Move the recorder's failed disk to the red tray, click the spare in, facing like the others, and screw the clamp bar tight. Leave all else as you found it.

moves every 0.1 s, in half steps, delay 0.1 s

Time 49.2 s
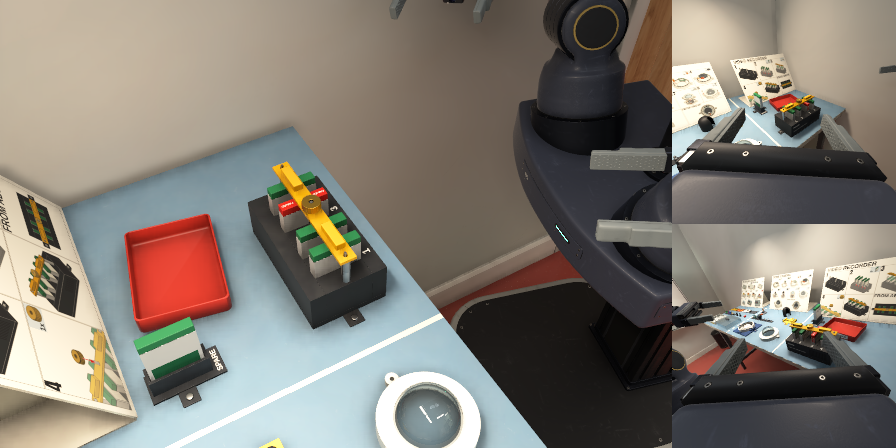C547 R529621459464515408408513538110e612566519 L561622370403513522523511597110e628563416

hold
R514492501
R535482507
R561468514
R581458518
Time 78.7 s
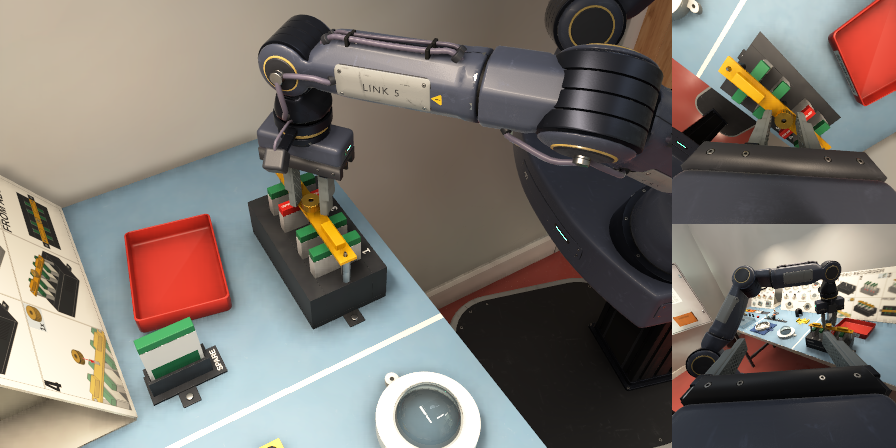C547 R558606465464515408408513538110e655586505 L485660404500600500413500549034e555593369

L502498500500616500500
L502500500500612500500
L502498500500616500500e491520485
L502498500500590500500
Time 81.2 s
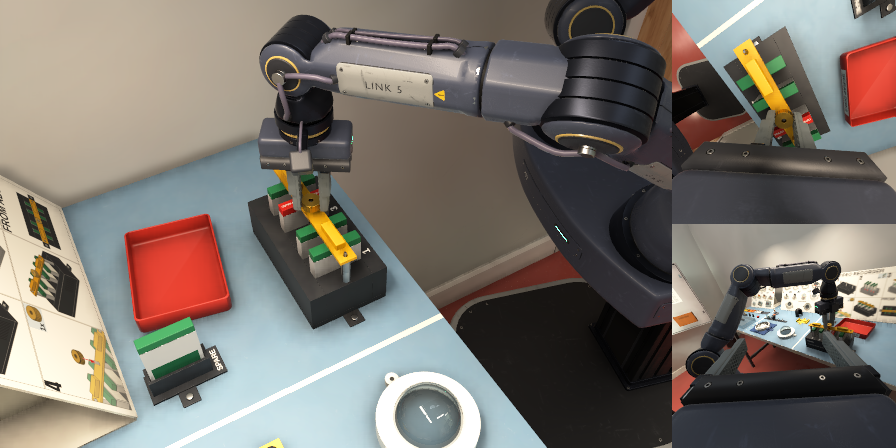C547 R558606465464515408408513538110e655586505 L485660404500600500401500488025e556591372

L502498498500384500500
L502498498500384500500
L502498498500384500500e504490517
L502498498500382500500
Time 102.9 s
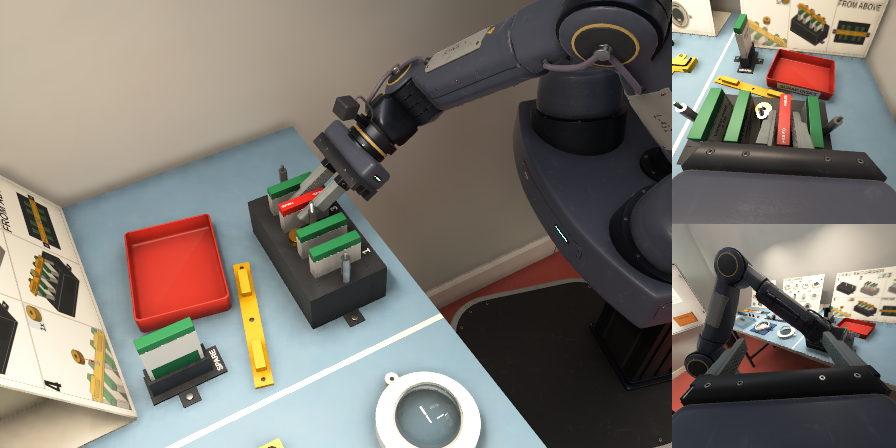C547 R558606465464515408408513538110e655586505 L479668409428557461453500588015e562581390

L502500500
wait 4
L502492500
L502484500
L502472500
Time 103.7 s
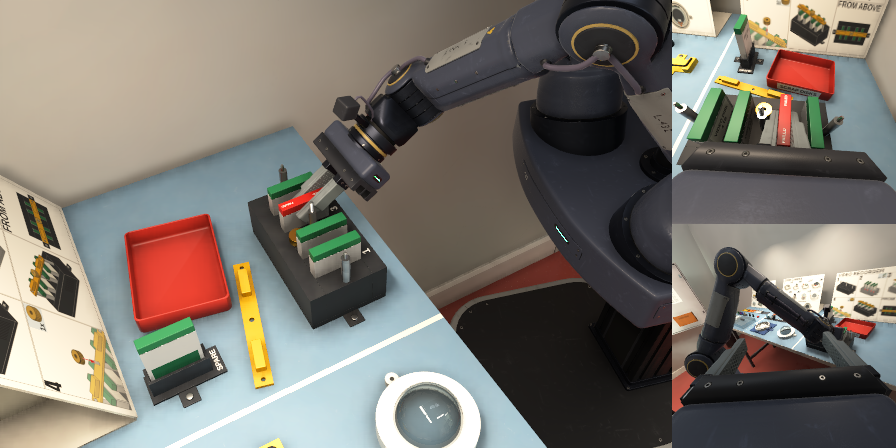C547 R558606465464515408408513538110e655586505 L479668409427557461453500588015e562581391

L504464500500500498500
L502466500
L502466500
L502478500
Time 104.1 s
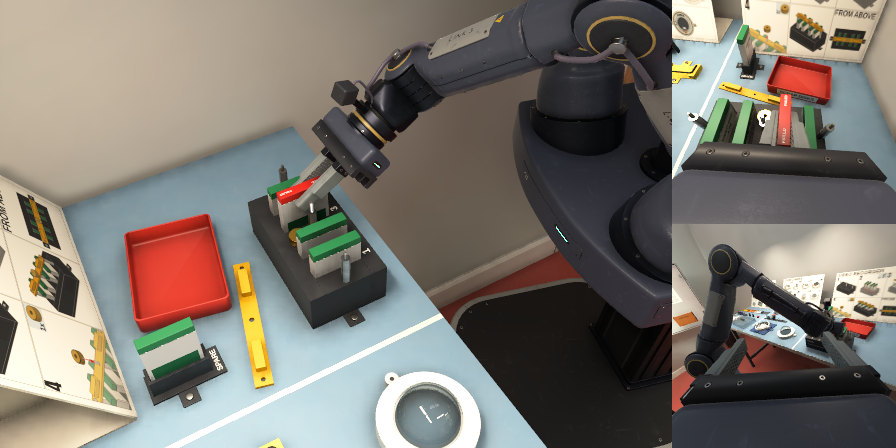C547 R558606465464515408408513538110e655586505 L479661409428558461453500588015e565578389

hold
L502498500
hold
L504494498
L502474498
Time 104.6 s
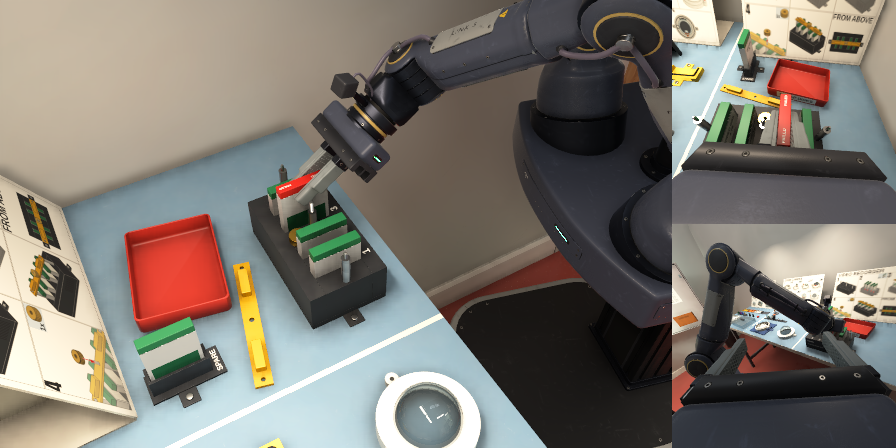C547 R558606465464515408408513538110e655586505 L479659409428558461453500588015e566578389

L500452500
L488428497500504500500
L469420493500510502500
L439436486500512502500
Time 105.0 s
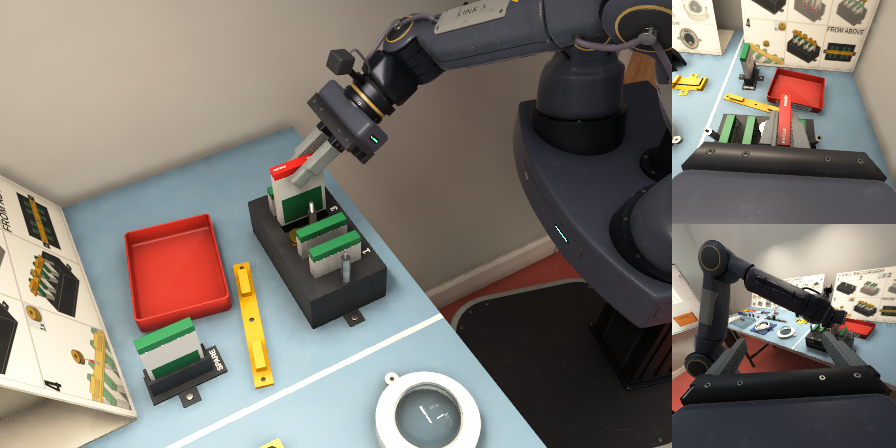C547 R558606465464515408408513538110e655586505 L477649409427558463455500589015e570575387

L416460480500512502500
L402488476500512500500
L398504474500514500500
L400518476500514502500
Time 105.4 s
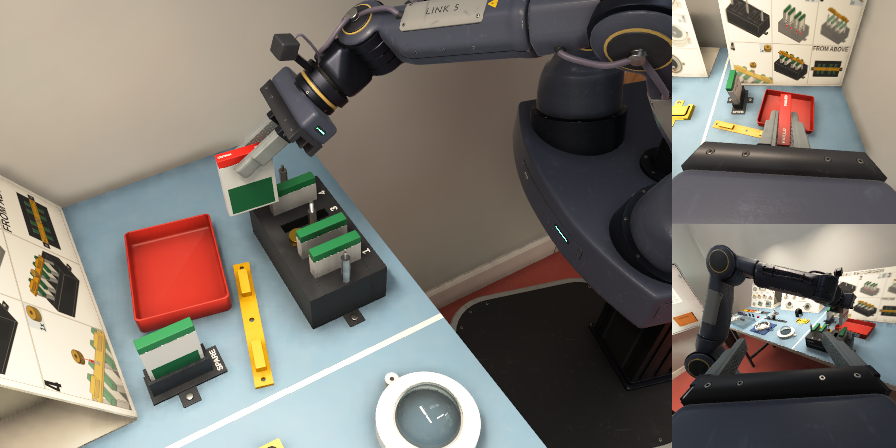C547 R558606465464515408408513538110e655586505 L459643405424558469463500593015e566578384

L404526477500512502500e439560490
L406540479500512502500
L414550480500514502500
L439556486500512502500
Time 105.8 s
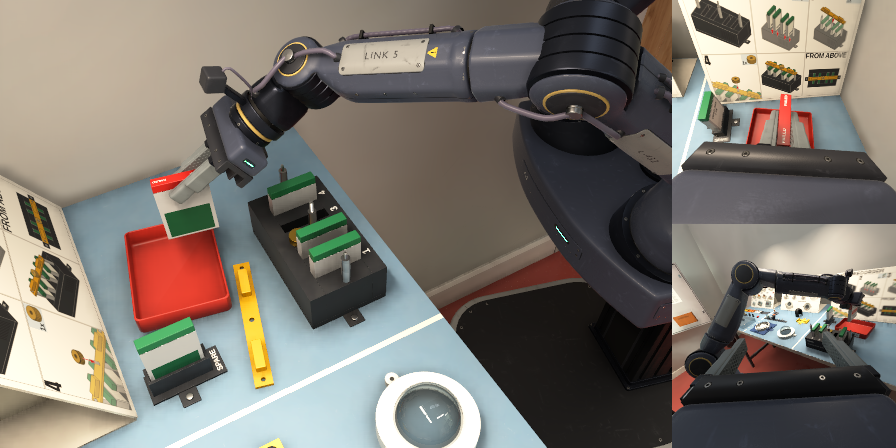C547 R558606465464515408408513538110e655586505 L439649400422558476471500596015e554590382

L465556493500510502500
L484542498
L496524500500502500500
hold
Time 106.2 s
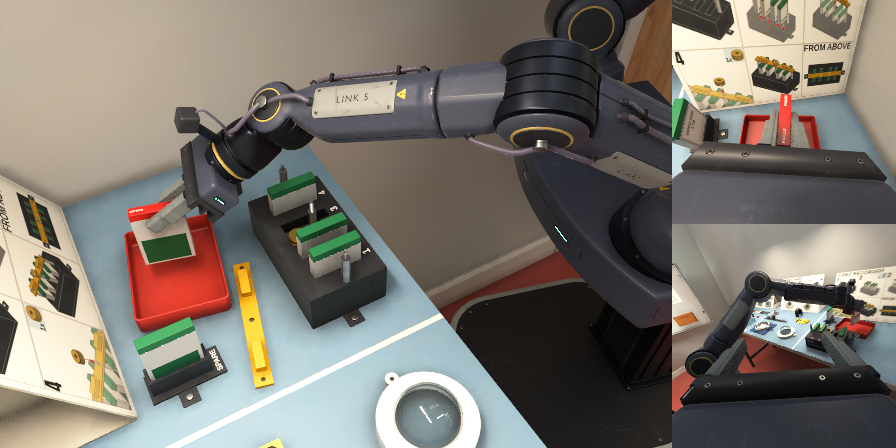C547 R558606465464515408408513538110e655586505 L431659398420557481477500597015e547599382

hold
L504498500
hold
L502500500
L502516500
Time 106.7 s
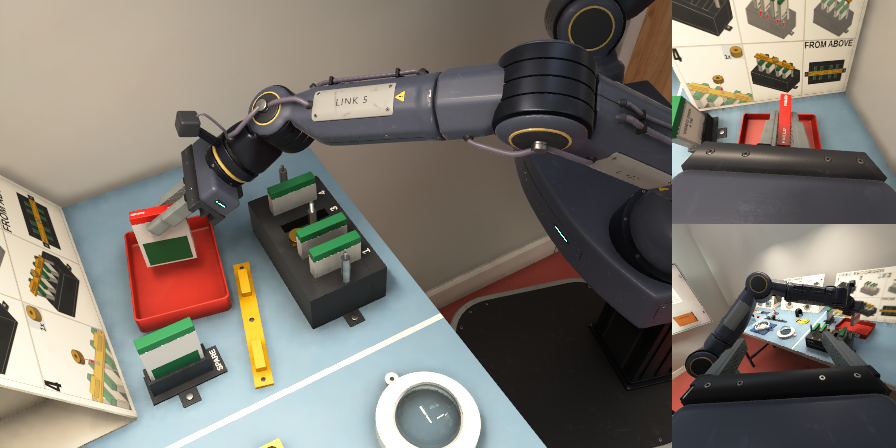C547 R558606465464515408408513538110e655586505 L431660398420557481477500597015e547600382

L502534500
L502542500
L504540498
L504526500
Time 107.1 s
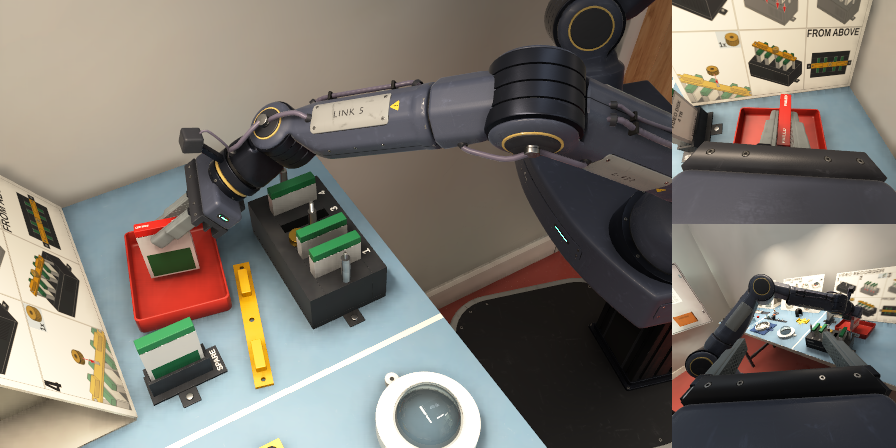C547 R558606465464515408408513538110e655586505 L431668398420557481477500597015e545602383

L502516500
hold
hold
L502510500500500500518
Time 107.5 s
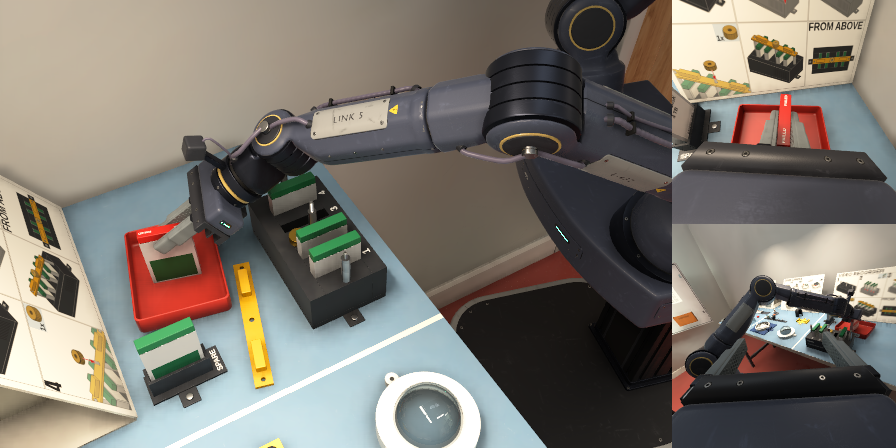C547 R558606465464515408408513538110e655586505 L431670398420557481477500597015e544603383

hold
hold
hold
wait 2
L502492500
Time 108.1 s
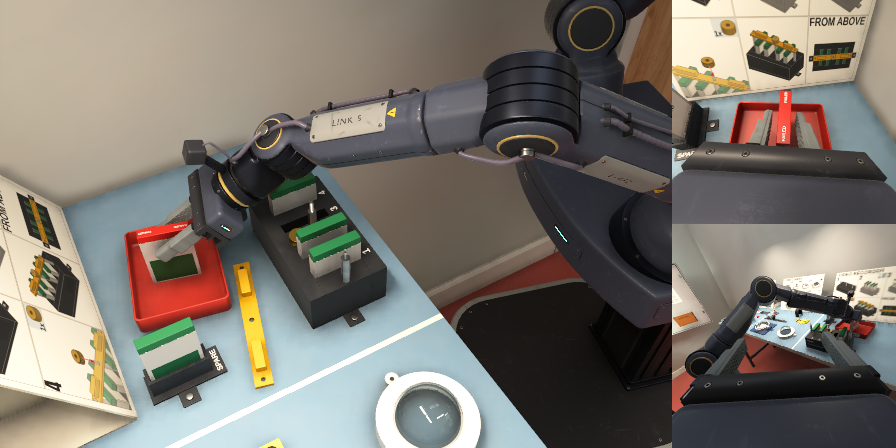C547 R558606465464515408408513538110e655586505 L431671398420557481477500597033e544604384

L502474500
L502452498
L502444498504498500500
L504450498510494499500
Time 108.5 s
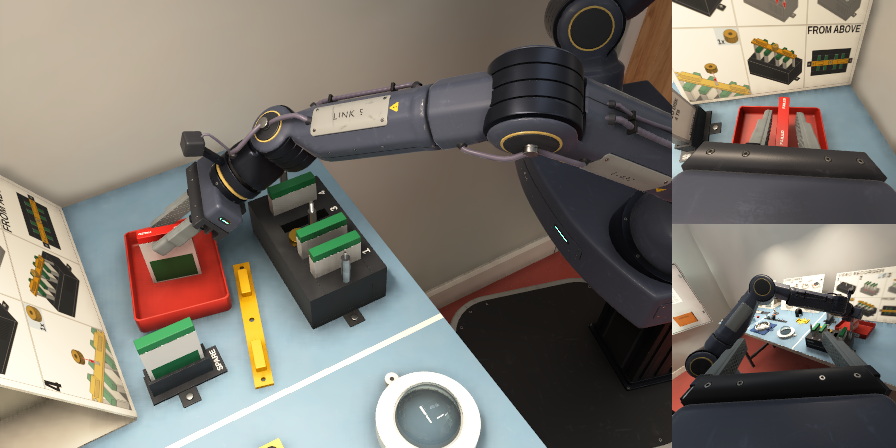C547 R558606465464515408408513538110e655586505 L431665398420557481477500597033e546601382

L510466501518488496500
L516478500527482493500
L520484500531478493500
L522486500531476493500
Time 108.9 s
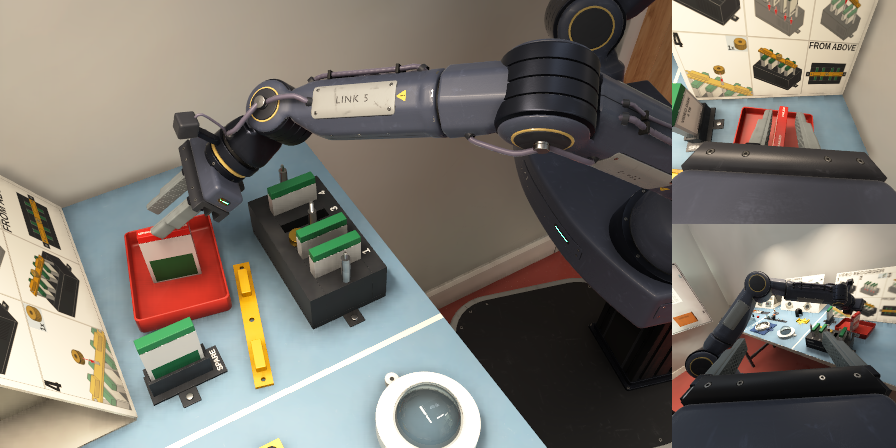C547 R558606465464515408408513538110e655586505 L433659398424563482467486593033e548599380

L524490502529476493500
L524490502529476493500
L524492500527476493500e505498486
L526492501527474493500
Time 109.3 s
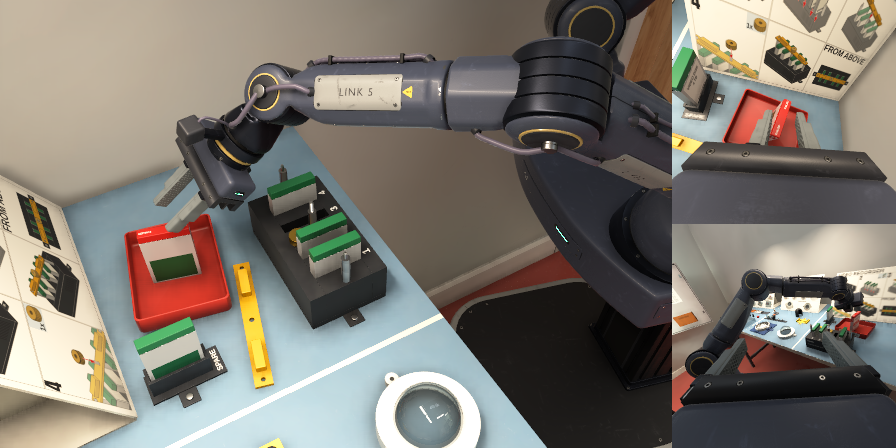C547 R558606465464515408408513538110e655586505 L438657399430570484450470581033e549597378

L526494499527472491500
L526492501527472491500
L526492501527474493500
L528492501525472492500
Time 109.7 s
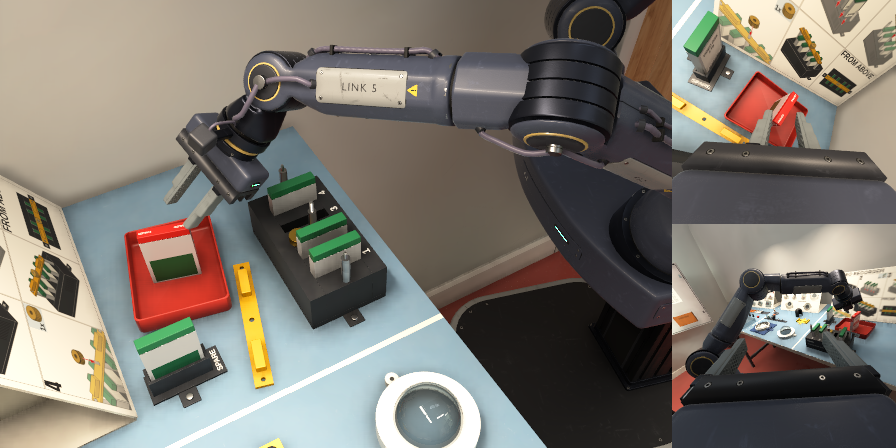C547 R558606465464515408408513538110e655586505 L442656399437577485435460565033e550597377

L528494501523472490500
L528494503523472490500
L526494501523470492500
L528494501523468490500
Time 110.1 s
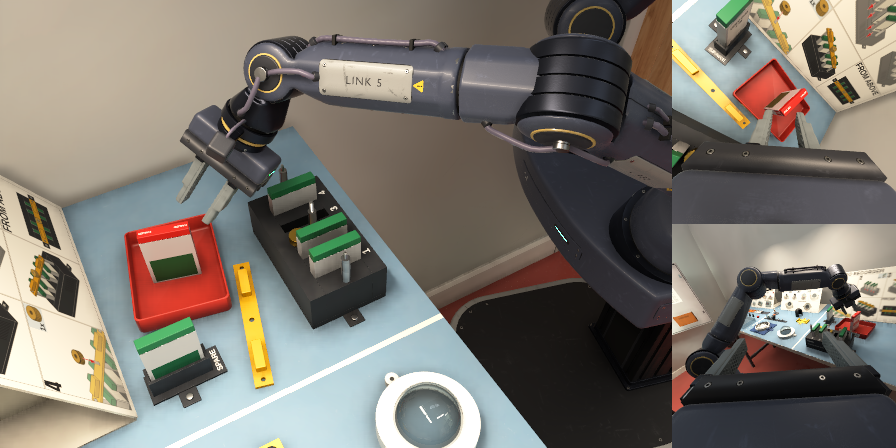C547 R558606465464515408408513538110e655586505 L448655399445583487422455543033e551595376

L528496503521470490500
L528496501519470490500
L528494501519468490500
L528494501519468490500
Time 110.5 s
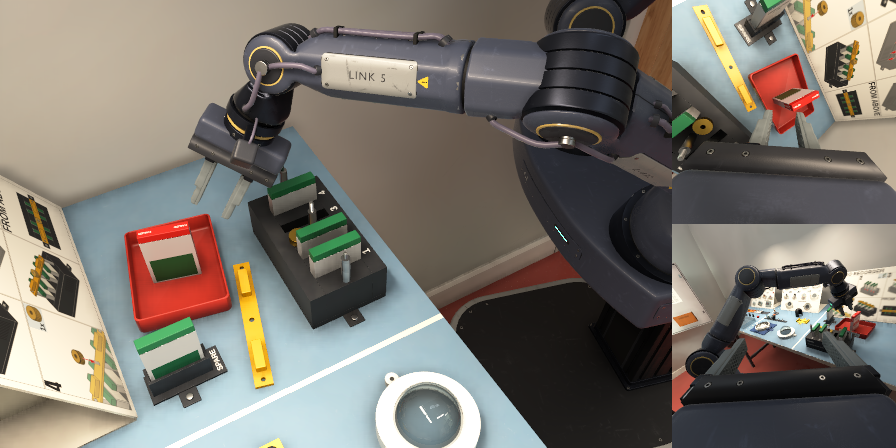C547 R558606465464515408408513538110e655586505 L454654399455588489411456514033e553593377

L528496501519468490500
L526496501517468490500
L526494501515466489500
L528494501515466489500
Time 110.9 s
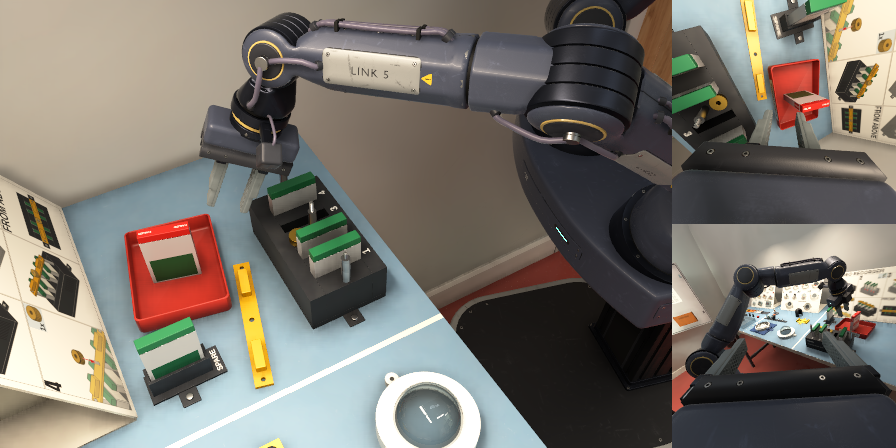C547 R558606465464515408408513538110e655586505 L459653400464593491408463486033e553592377

L530496501515466489500
L530496501515466489500
L528496503513468489500
L528496503511466489500
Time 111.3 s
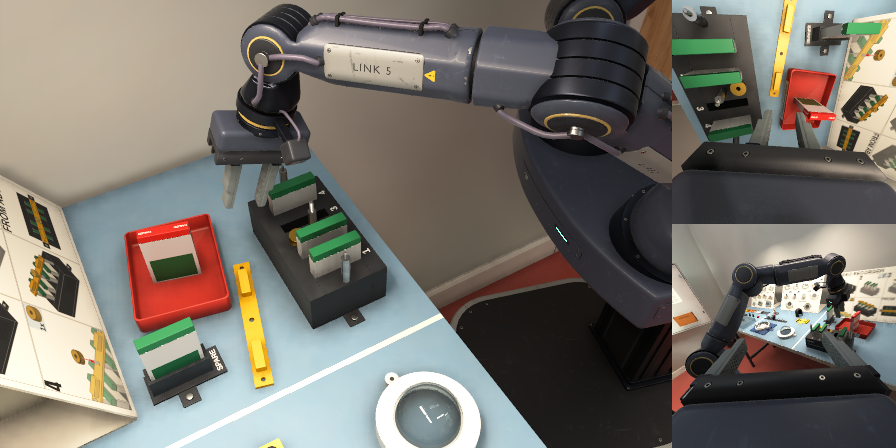C547 R558606465464515408408513538110e655586505 L465653400473596494413473460033e554591377

L528498503511464487500
L528498501511464487500
L528498501509466489500
L528498501507466489500
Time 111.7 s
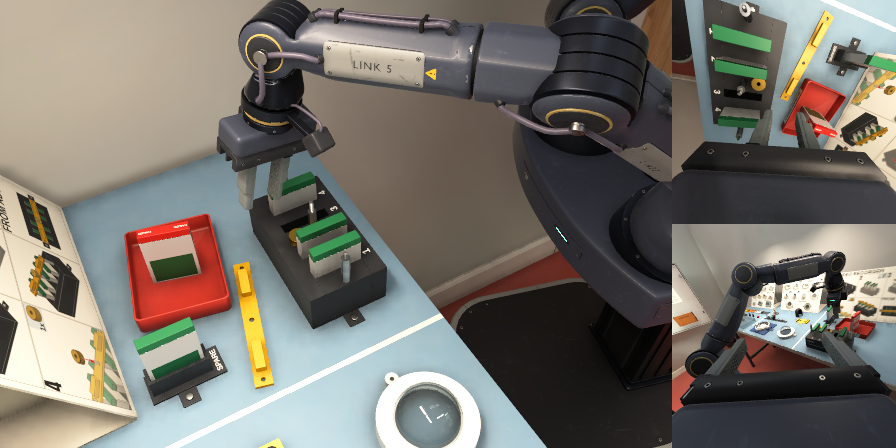C547 R558606465464515408408513538110e655586505 L469652400482598496422483439033e554591378

L530500501507464487500
L528502501507464487500
L528504501507466487500
L524508500505466488500
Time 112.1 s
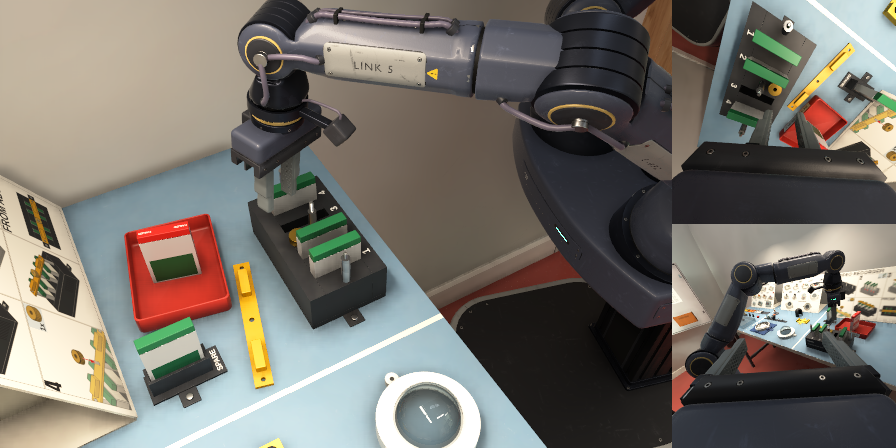C547 R558606465464515408408513538110e655586505 L475653401491600498440493421033e554591378

L518512500503472490500e492508495
L512514501503478492500
L506520501503488494500
L504524500
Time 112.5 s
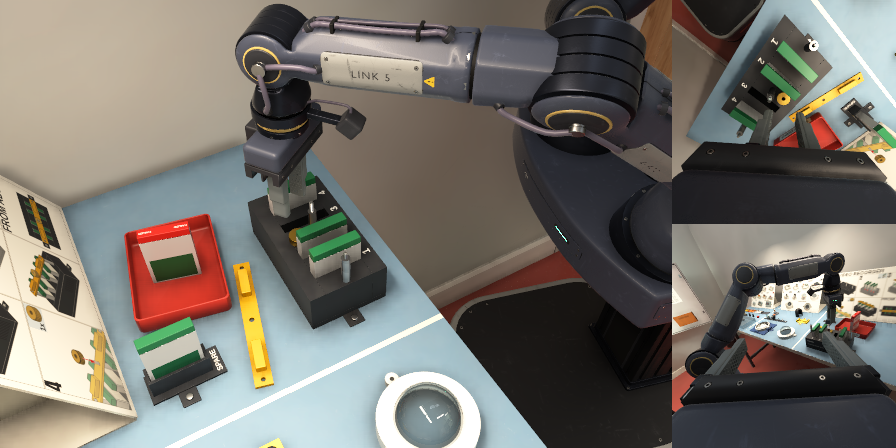C547 R558606465464515408408513538110e655586505 L478655401499600500457499410033e554592377

L502518500
hold
L502500500
hold
